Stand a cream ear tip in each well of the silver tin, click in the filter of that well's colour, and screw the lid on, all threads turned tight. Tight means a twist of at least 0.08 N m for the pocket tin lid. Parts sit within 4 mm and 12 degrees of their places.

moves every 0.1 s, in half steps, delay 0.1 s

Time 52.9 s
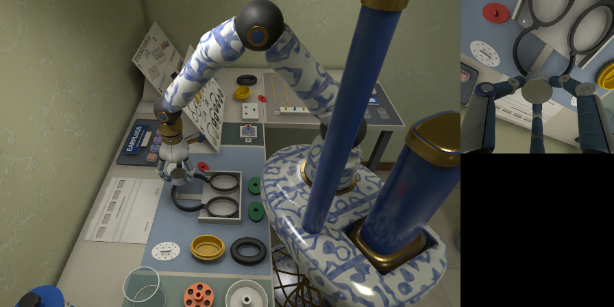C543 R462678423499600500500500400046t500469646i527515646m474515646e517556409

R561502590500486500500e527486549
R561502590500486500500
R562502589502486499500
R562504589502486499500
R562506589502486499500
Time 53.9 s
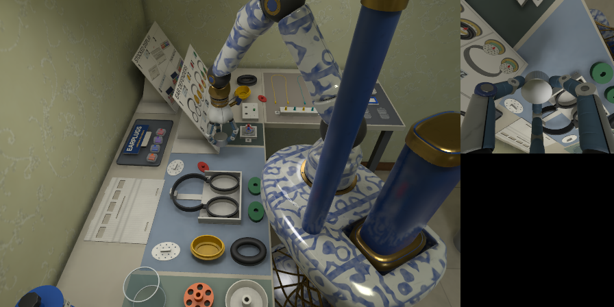C543 R495681469500600500526500403046t500469646i527515646m474515646e532552436

R562514589502488499500e542514567
R561516588502488499500e553520573
R561518588502486499500e557526575
R560522586502486499500e560530572
R550524576502486499500e557534565
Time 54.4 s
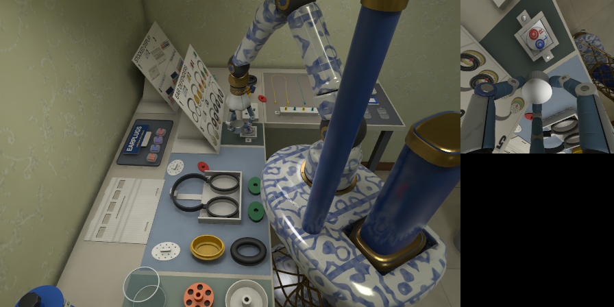C543 R512685492500600499538499407046t500469646i527515646m474515646e544557454

R539526559501488502500e547534554
R524524540501492502500e530526537
R511520522e515520524
R504512510
hold
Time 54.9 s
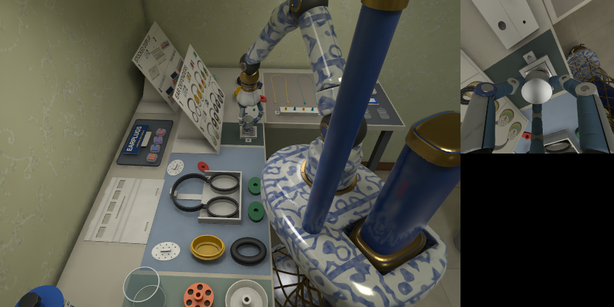C543 R520691506500600500546500411046t500469646i527515646m474515646e554565467

hold
hold
hold
R505488496
R506480492502500499500e513486491
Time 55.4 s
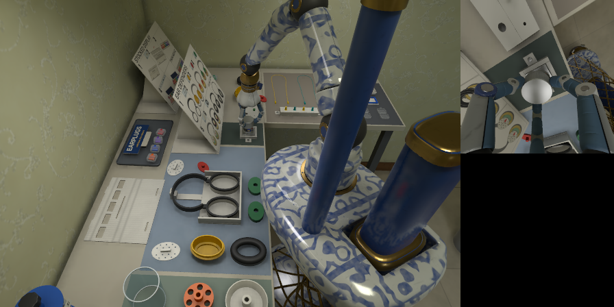C543 R521692507500600500546500411046t500469646i527515646m474515646e554566467

R508488491e513490497
R508504493e511500504
R507516496e506510510
R503522497499500498500e503516513
R500522500e502516514
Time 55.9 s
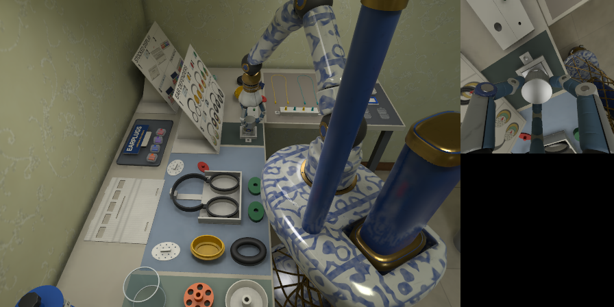C543 R522691505501600500546500411046t500469646i527515646m474515646e557564467

R500520500e503514513
R500514500e501510510
R500512500e498508507
R500510500e497506503
R500508500e498504501
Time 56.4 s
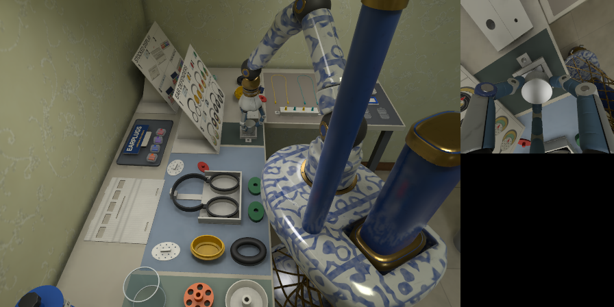C543 R522696505501600500546499411046t500469646i527515646m474515646e557568470

Rt500510497m510493497e497504503
R500506500500500500500
hold
hold
R500500500
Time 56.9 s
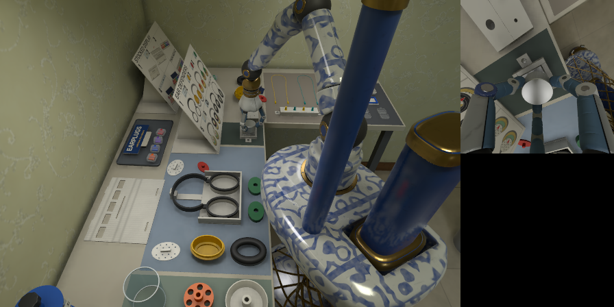C543 R522696505500600500546500411045t500469646i527515646m474515646e557568470

R500496500
hold
hold
R500502503
R498504504
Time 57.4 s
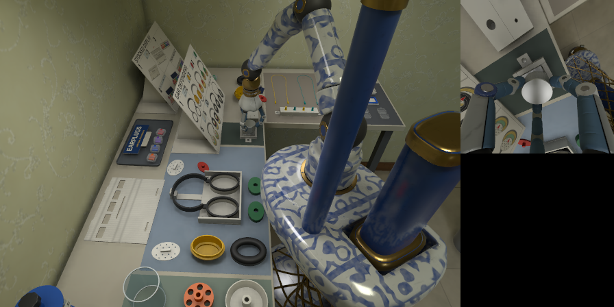C543 R522696505501600500546500411046t500469646i527516646m474515646e558568470

R498504501
R499504498
R499504498
R500506497
hold
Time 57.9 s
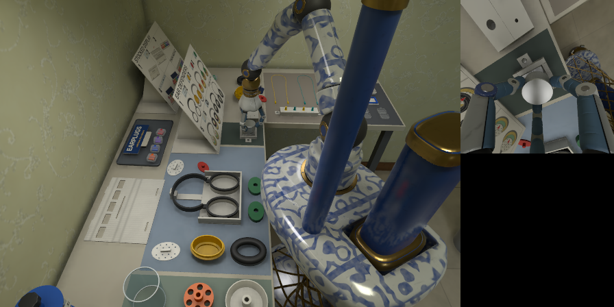C543 R522696505501600500546500411045t500469646i527516646m474515646e557568470

R502506499
R503506500
hold
R501508502
hold
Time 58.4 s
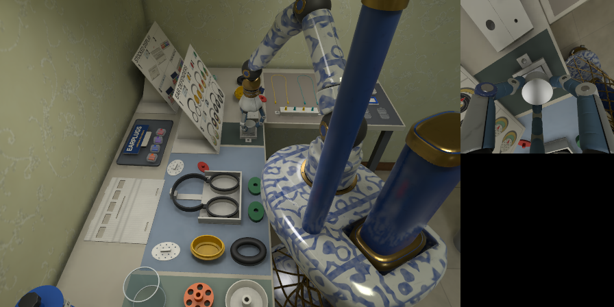C543 R522696505500600500546500411045t500469646i527516646m474515646e558568470

hold
R499506498
Ri489491496
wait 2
R500500500
R500496500
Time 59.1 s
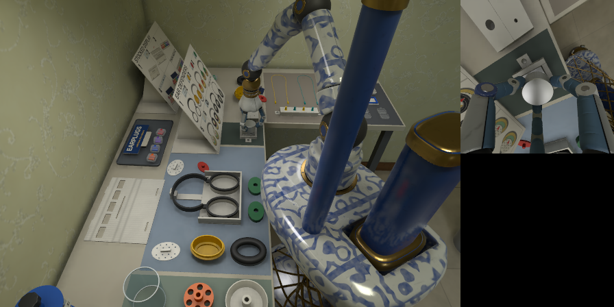C543 R522697505500600500546500411045t500469646i528516646m474515646e557568470

R497496500
R496498501
R496502501
R497504500
R500506500
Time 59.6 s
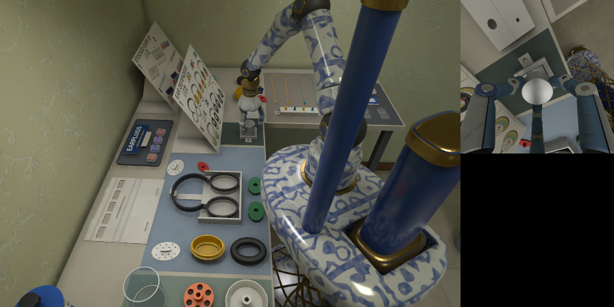C543 R522696505501600500546500411046t500469646i528515646m474515646e557568470

R500506500
R500504500
R500506500
Ri488493496m511494497
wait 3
R501506502500508500500
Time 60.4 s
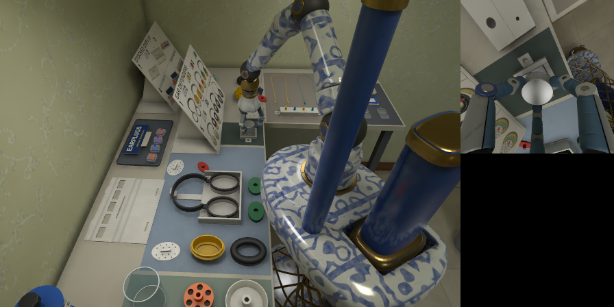C543 R521697505501600500546500411045t500469646i527516646m474515647e556569471

R501506502500544500500
R500506500501586502500
R500506500501606502500
R500504500500610503500
R500504500500612503500e461498483
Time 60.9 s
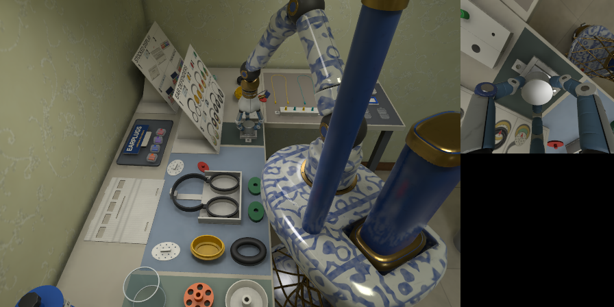C543 R522697505501600500497500400045t500469646i527516646m474515647e552568469

R499506498501612502500
R499504498500612500500
R499504498500610500500
R499504498500610500500
R499504498501612502500
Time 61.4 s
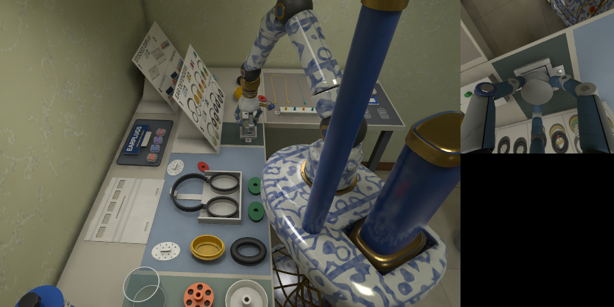C543 R522697505501600500414501449045t500469646i527515646m474515647e543567464

R499504498501612502500
R497504497500612500500
R496504498500610500500e459510480
R496504498501610502500
R497504497501610502500i490493497m512495496
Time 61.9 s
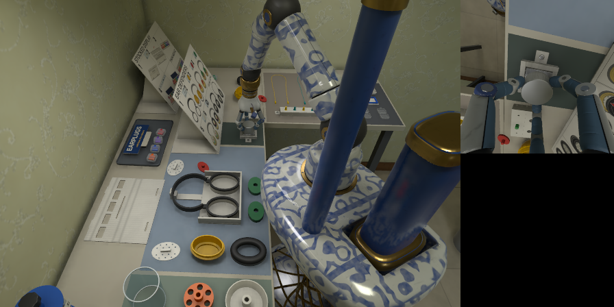C543 R522697505501600500411501546045t500469646i526515646m473515647e534568460

R497504497498612501500
R495504497498612501500
R495504497500610500500e457516479
R495504497500612500500
R495504497500612500500m513493495
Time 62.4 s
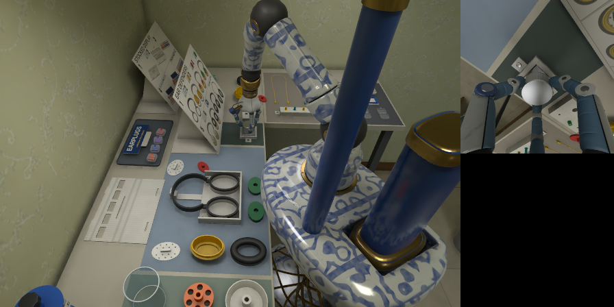C543 R522697505501600500492500600046t500469646i526516646m473515647e525570455

R495504497500612500500
R495504497500610500500
R495504497501612502500
R495504497500612503500e466524479
R495504497498612501500
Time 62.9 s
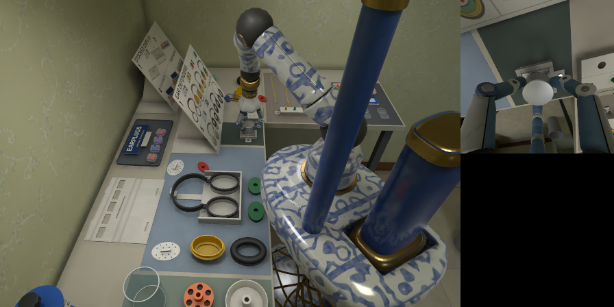C543 R522697505501600500580499560046t500470646i527517646m473516647e517574450

R495504497498610501500
R495504497500610500500
R495504497500612500500
R495504497498612501500
R496504495498610501500e474530486
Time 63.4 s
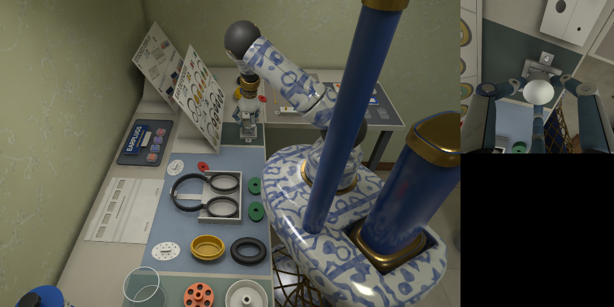C543 R522697505501600501593499464046t500471646i529517646m475517646e509580445

R496504495498610501500t500507497i487492496m509491496
R495504497498604501500t500506498i489495497m506493497
R495504497498568501500t500503499i496499499m502498499
Rt500501500i500501500m499501500
Rt500499500i501502500m498502500
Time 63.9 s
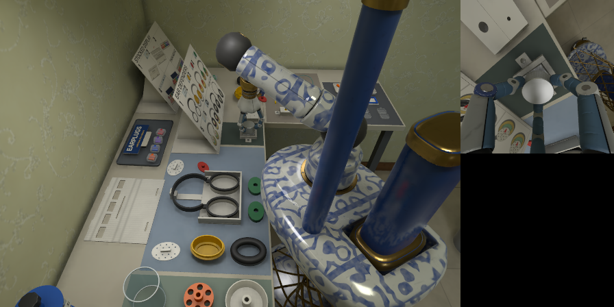C543 R522697505501600500532500405046t500469646i530515646m476516646e504586442

Rm497502500
Rt500498500i501501500m497502500
Rt500497500i502502500m496502500
hold
hold
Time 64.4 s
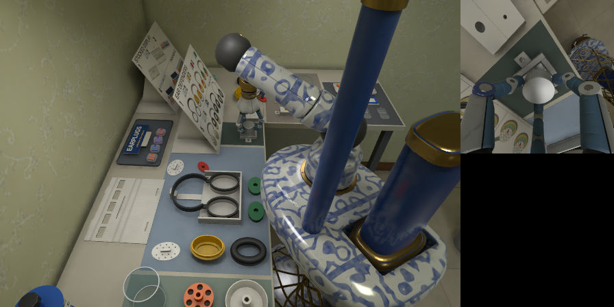C543 R521698505501600500530500405053t500467646i533517647m473518646e504586442

Rt500499500i499500500m497500500
R500500500500494500500t500499500i498500500
R500500500500456500500e505494503
R501498502500414500500
R501498502500394500500
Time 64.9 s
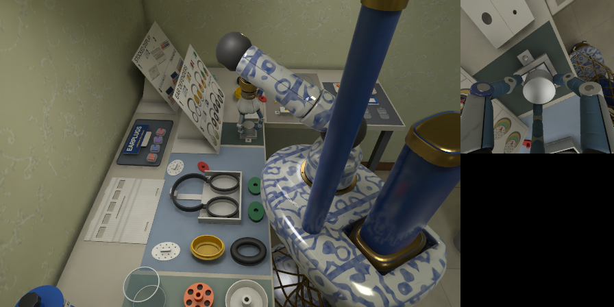C543 R521698505501600500550499413058t500464646i533519647m469519646e504586442

R501500502500390500500e519478513
R500500500500390500500
R500498500500390500500
R500498500501392502500
R502500499500392500500e524478516
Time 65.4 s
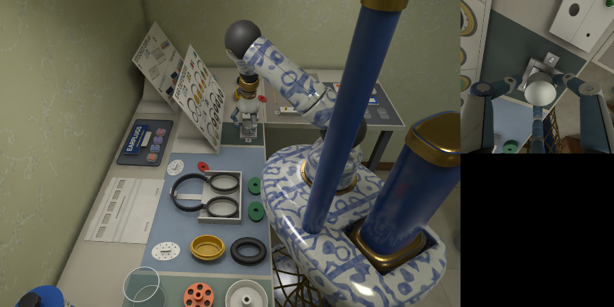C543 R521698505501600500600499496058t500464646i532519647m469519646e510580446

R503500500500390500500m499499500
R501498502500390500500
R501498502500390500500
R500498500500390500500e529484517
R500500500500390500500
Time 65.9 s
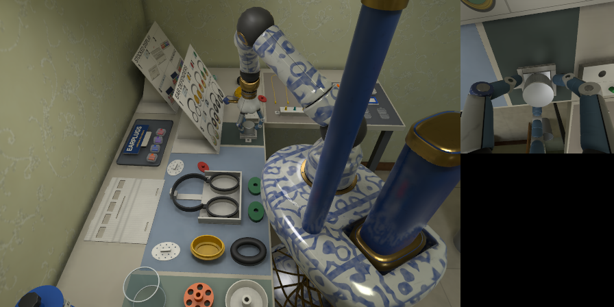C543 R522698505501600500557499582058t500464646i532519647m468518646e518574451

R501500502500392500500
R501498502500392500500
R500498500499390498500
R500500500499390498500
R501500502500392500500
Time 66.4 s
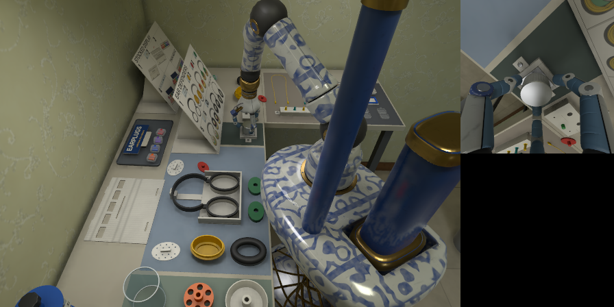C543 R521698505501600500460500592058t500464646i532519647m468518646e527570456

R503500500500392500500
R502500499499392498500e529494515
R500498500499390498500
R501498502500390500500
R501500502500392500500
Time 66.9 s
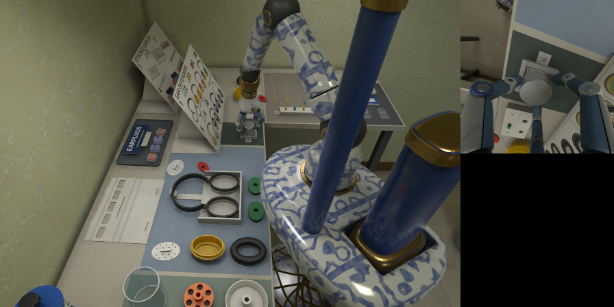C543 R521698505501600500401501515058t500464646i532519647m468518646e535568460

R503500500499392498500
R500500500499392498500
R501500502500390500500e529500515
R503500500500390500500
R503500500499392498500
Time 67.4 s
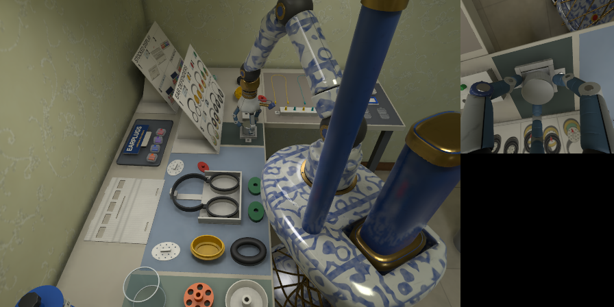C543 R522698505501600500434501425058t500464646i532519647m468518646e544567465

R503500500499392498500
R500500500499392498500
R500500500499392498500
R500500500500398500500
R501500502500436500500
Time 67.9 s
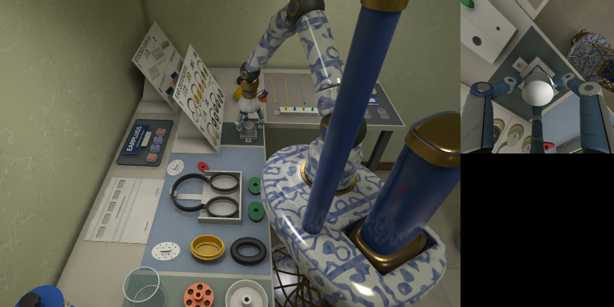C543 R521698505501600500528500404058t500464646i532519647m468518646e553569470

R500500500500476500500
hold
Rt500502500i497499500m502499500
Rt500504500i496497500m504498500
Rt500504500i496497500
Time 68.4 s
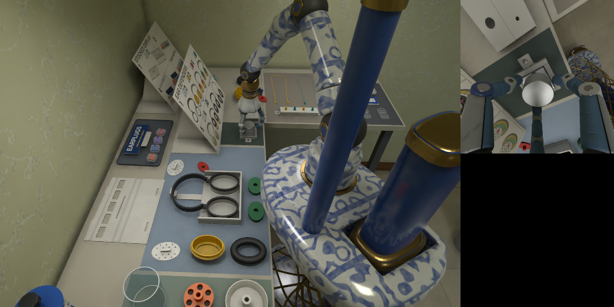C543 R521698505501600500546500411056t500465646i531518647m468518646e556570471

Rt500504500i496497500m504498500
Rt500504500i495498500m504498500
Rt500504500i499500500m499501500
Rt500501500i498499499m501500500
Rt500503499i493496498m507497498
Rt500507497i488493495m512493496
Rt500509497i486492495m514492495
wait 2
R500500500
R500502500500508500500
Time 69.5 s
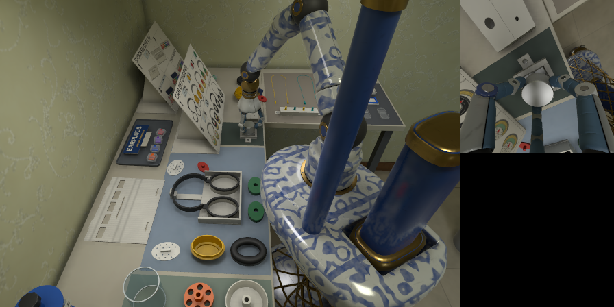C543 R521698505501600500546500411045t500470646i527515646m472516646e556570471

R500502500500544500500
R500502500501584502500
R500502500501606502500e463492482
R499502498501610502500
R499502498501610502500
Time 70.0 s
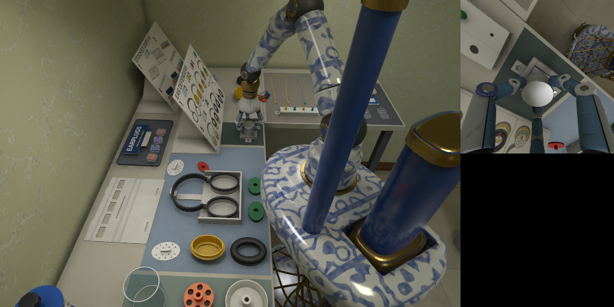C543 R522698505501600500496500400045t500470646i527514646m472516646e551569469

R497500500501610502500i486495495m512494496
R497502500498610501500
R497502500498610501500
R497500500501610502500e459500480
R496500498501612502500
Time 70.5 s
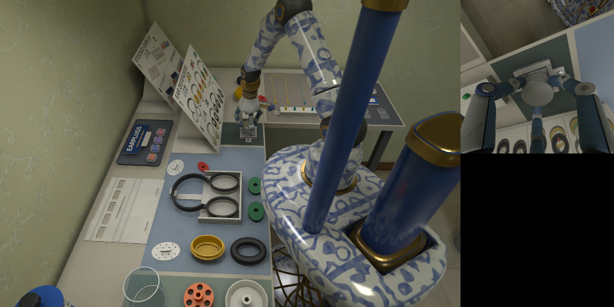C543 R522698505501600499414500450045t500470646i527514646m473515646e543568465

R494500500501610502500
R497502500500610500500
R497500500500610500500
R494500500501610502500t500510497i487496496
R494500500501610502500
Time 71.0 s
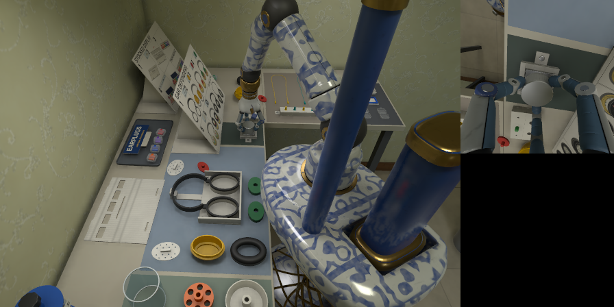C543 R522698505501600500412501547045t500470646i527514646m472515646e533568460

R497500500501610502500
R497502500501610502500e462514478
R497502500501610502500
R496500498500610500500
R497500500500610500500i489494497
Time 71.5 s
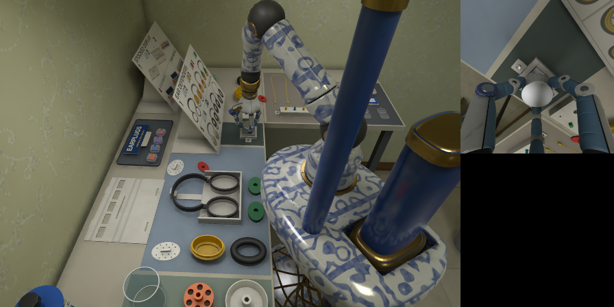C543 R522698505501600500492500600045t500470646i526515646m471515646e524571455

R497500500500610500500
R499502498501610502500
R499502498501610502500i488492496
R499502498500610500500e466524479
R497502497498610501500
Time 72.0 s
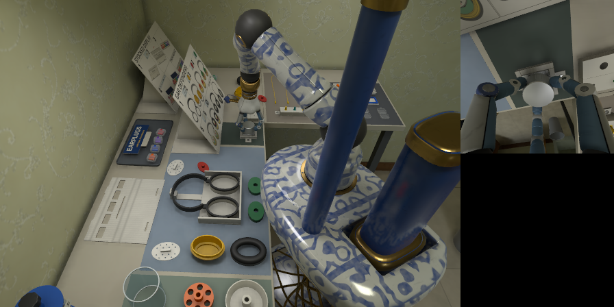C543 R522698505501600500581499559045t500472646i526516647m472517646e516575450

R497500497498608501500
R497500497500610500500e470526481
R497502497499610498500
R496502495498610501500
R497502497498610501500t500506498i485494495m511491496
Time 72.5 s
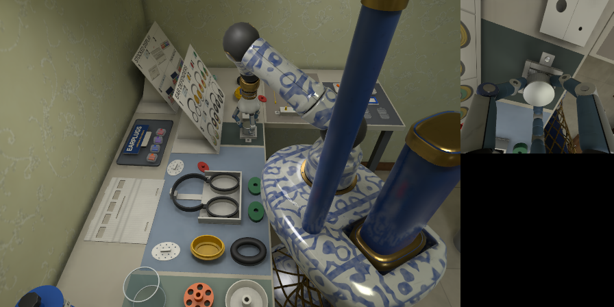C543 R522698506501600500593499463045t500472646i529515647m474518646e508582445

R498502494498610501500e476530484
R496502495498602501500t500505498i488496496m507493497
R495502494498564501500t500503499i496499499m502498499
R496500495498524501500t500501500i500501500m499502500
Rt500500499i500502500m498502500
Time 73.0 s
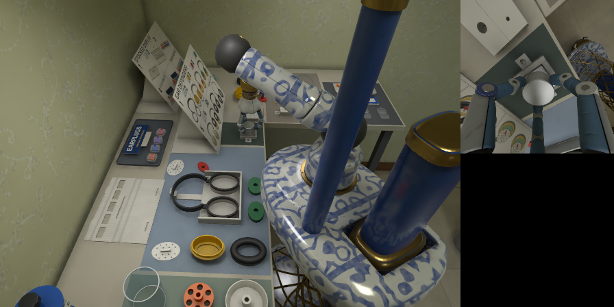C543 R522698506501600501534500406046t500470646i530514647m474516646e504587442

Rt500499499i500502500m497502500
R497502497t500499500i500502500m497502500
Rt500496500i501503500m496502500
Rt500495501i499503500m497501501
R502500499i498503499
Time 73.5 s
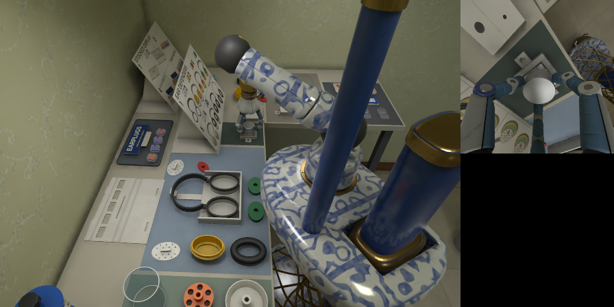C543 R521698505500600500530500404054t500467646i534517647m471519646e503587442

Rm498499500
R500500500500492500500i499500500m499499500
R500500500502456499500
R501498502502416499500
R501498502500394500500
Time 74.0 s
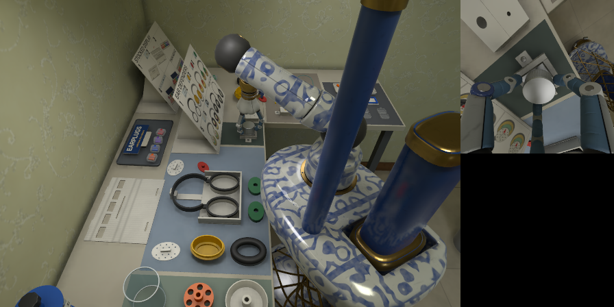C543 R521699505501600500542500409058t500463647i533520647m468519646e504586442

R501498502500390500500e519480515
R500500500500390500500
R500500500500390500500
R500498500500390500500
R500498500500390500500
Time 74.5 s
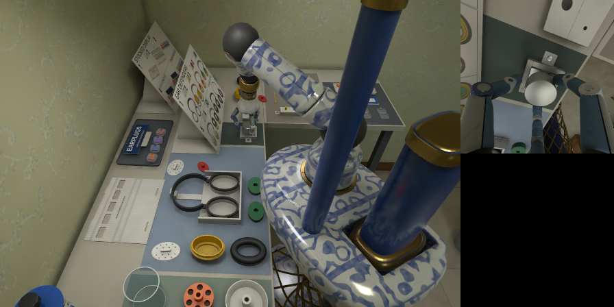C543 R522699505501600500599499486058t500463647i533519647m468519647e510580446

R500498500500390500500e524480516
R501500502500392500500
R503500500500392500500
R503500500500390500500
R501498502500390500500
